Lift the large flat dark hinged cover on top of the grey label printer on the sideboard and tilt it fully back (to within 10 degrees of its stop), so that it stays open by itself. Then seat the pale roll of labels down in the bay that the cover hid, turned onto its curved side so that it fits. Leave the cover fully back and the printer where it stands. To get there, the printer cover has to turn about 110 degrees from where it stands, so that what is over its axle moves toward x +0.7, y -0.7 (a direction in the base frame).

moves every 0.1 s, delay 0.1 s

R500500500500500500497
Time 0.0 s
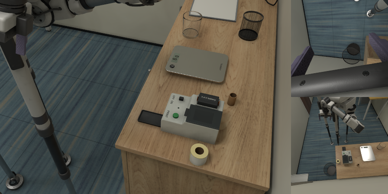C546 R424603373474595481513522597110e503587436

R505502501500496501500
R513506502499489502494
R519508503499484502500
R521509503499482502500
R522509503499482502497
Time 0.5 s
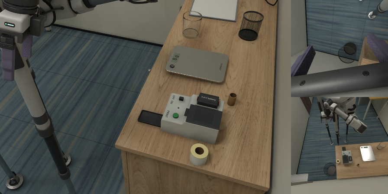C546 R431606374476594475492524597104e505588445

R522509503499481503494
R523509504499481503500
R522509504498481502496
R522508504498482502500
R522508503499482502497
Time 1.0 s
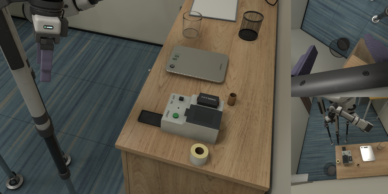C546 R442611376481592465460525588094e507591459

R523508503499481502500
R523508504499481503497
R523508505499482503500e499507523
R523508504499482502497
R523508503499481502500
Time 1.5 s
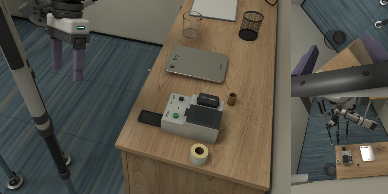C546 R454615378490590458431524569085e506593473

R523508504498481502497
R523508505498481503500
R523508505499481503497
R523508504499482502500
R523508504499482502496
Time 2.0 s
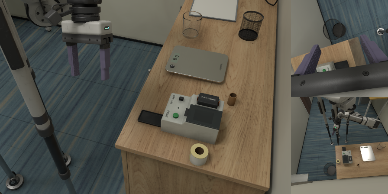C546 R467620380502589455411522539079e504593484

R523509505499481503500
R523509505499481503497
R523509505499482502500
R523509505499482502497e496500510
R522510505498481502500e496500509
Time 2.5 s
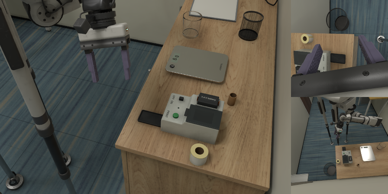C546 R479624383513589455402518506069e501592492

R523510505498481502497e496499509
R523510506499481502500
R523511506499481503497
R523512505499482503500
R522512505499482502497
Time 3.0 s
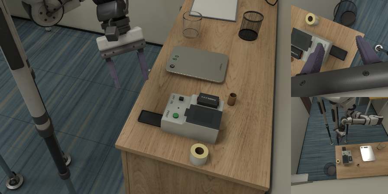C546 R492630386524588460405513470063e499592496

R522513506499481502500
R522514507499481502500
R523514506499481502500
R523514506498482502496
R522515506498482503500
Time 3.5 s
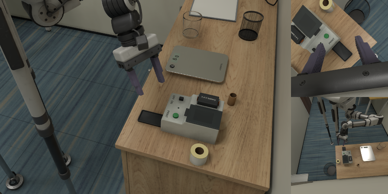C546 R504638389534589468421508439056e498591497

R521516506499481503500
R522516506499481502500
R522516506499482502500
R521517507499482503500
R521517506499481503500
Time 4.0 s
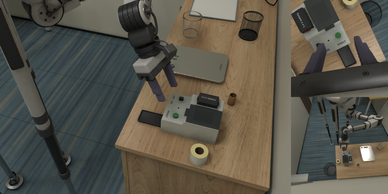C546 R516646393539590479447503415056e499592496

R518515505499484502500
R514511504499488501500
R508507503499493500500
R503503501500497500500
hold
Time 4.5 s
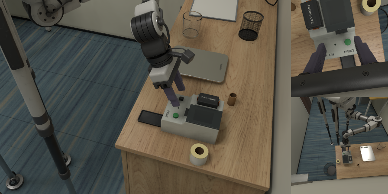C546 R524653395540591486468500405056e501595494

hold
R500501500500500500496
R502507498
R504514496500500500491
R505520494
R506522494500500500488
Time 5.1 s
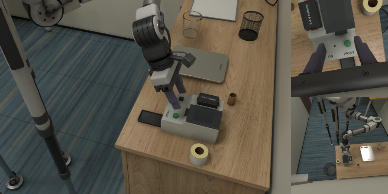C546 R525657394540591487468500405048e502597491

R505519495
R505515497
R504511498
R503508499
hold
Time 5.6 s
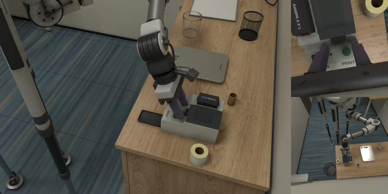C546 R527665392540591487468500405043e504601490

R501501500500500500497
hold
R500500500500500500481
hold
hold
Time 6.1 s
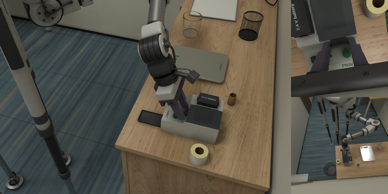C546 R528666392540591487468500405030e504602489

hold
hold
R500497500
R500492499500500501500
R501486499500500502500
R503482499501501503500
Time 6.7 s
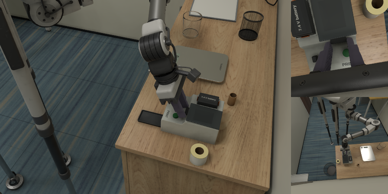C546 R528664392539591487468500405030e504601489

R506478498501501503500
R509474497501500504500
R514472495501500504500
R517473494502500504500
R521476493502500505500
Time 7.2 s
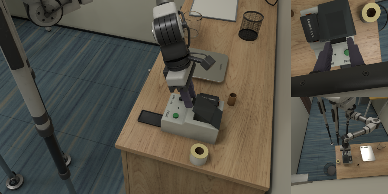C546 R532651390531594489468500405030e504596487

R524478492502500505500
R527482491501500505500
R529487490501500504500
R529492491502500504500
R528496491502500504500
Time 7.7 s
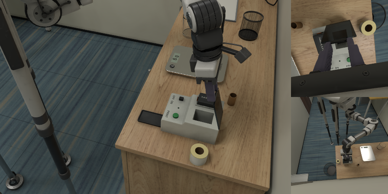C546 R546640386521597493468500405030e506593477

R525499492501500504500
R522502493501500503500
R518503495501500502500
R515504496501500502500
R511503497
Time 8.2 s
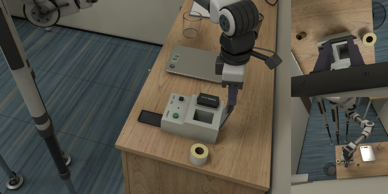C546 R558640381514599495467500405030e508594463

R506503498500500501514
R503502499
hold
hold
hold
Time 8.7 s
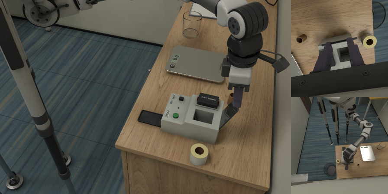C546 R560641381513599495467500405036e508595461

hold
hold
R500500500
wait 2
R497494497500498497508
R493490493500496493512
R489495490499493489500e498492505
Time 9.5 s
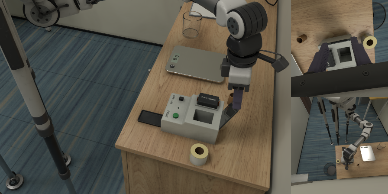C546 R560640380515599495469500405044e508594462

R485504490499491486509e499496506
R483508490499491485500e499496504
R482509489499492485504e498493500
R481511489498492486500
R481514489498491486500
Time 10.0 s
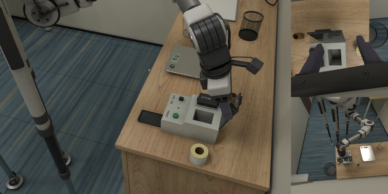C546 R552642375539592498484505401065e507591464

R481518488499491485500
R480521488499491485503
R479524488499491485500
R478528488499491485500
R478532488499491486500
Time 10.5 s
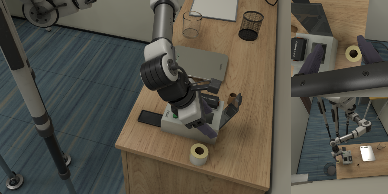C546 R540653368565576506503505400068e507591451

R478533488499491487500
R481530490499493488500
R484524492499494490500
R489516495499496493500
R493511496500497496500
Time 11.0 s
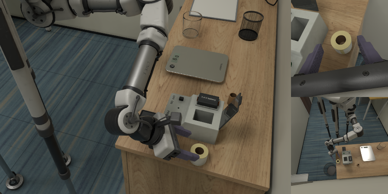C546 R530669363579560514518500402068e506601434

R497505498
hold
R500500501
hold
R500500500
hold
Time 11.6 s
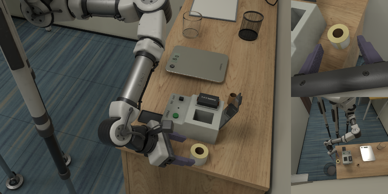C546 R529671362580558516519500402068e505602432

R505504501
R513511503
R518516504500500500497
R520517504
R518515504500500500494
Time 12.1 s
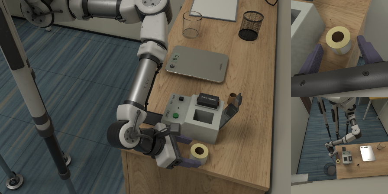C546 R534675363580558516520500402068e506604434

R513511503
R508506501
R504503500
hold
hold
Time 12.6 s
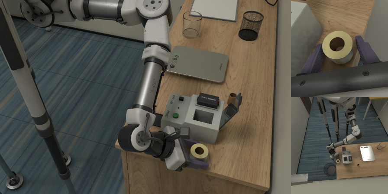C546 R540680364580558516520500402062e507607435

R499500500500500500482
hold
hold
hold
hold
hold
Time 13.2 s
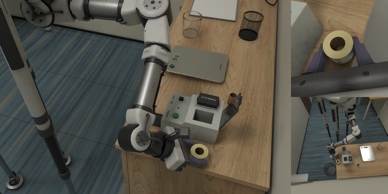C546 R540680364580558516520500402048e507607435

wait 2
R500489500498499501500
R500477500497498503500
R500466501496497504500
R499459500495497505500e500477513
R499455501495496507500e499475514
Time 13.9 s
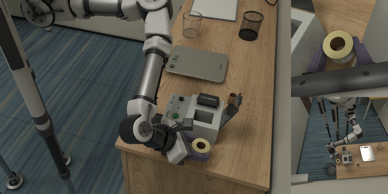C546 R539669364577562516523496403048e507600440

R500455503494495508500e499478516
R502462510492493509500e500483523
R503470517490492511500
R504481522489492513500
R505488524489492513500
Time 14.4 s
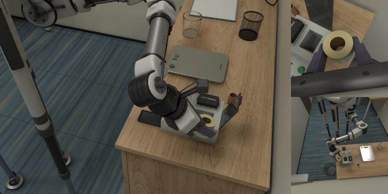C546 R540650368565575514534488407048e507592449

R505494525489492513500
R504496525489491513500
R505497526490491513500
R505497526490492512500
R505498526489492512500
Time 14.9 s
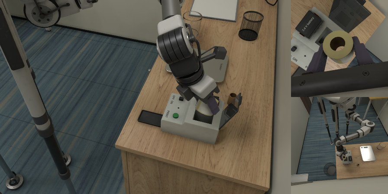C546 R542646382543590505552480417048e508595469

R505499526489491513500
R505500526489491513500
R505502526489492513500
R505503526489492513500
R505504526489492513500
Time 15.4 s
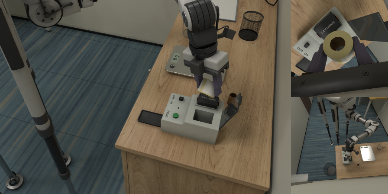C546 R544646398519598488571478433048e504606490

R505505527490492513500
R505506527490492513500
R506507526489491513500
R506509526489491512500
R506510527489492512500
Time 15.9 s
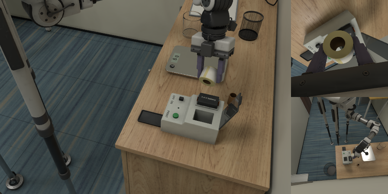C546 R547648410500596471584484447048e500615501

R505512526490492513500
R505520523490492513500
R505528519491493511500e487533511
R503535513493495508500
R501538506496496505500
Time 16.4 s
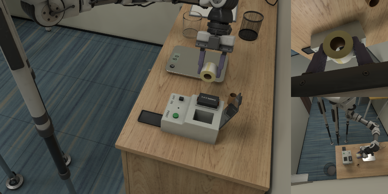C546 R550659424484586451593496464048e492633510

R500537501497497503500
R499534500498498503500
R500525500
R500516500499500501500
R500508499
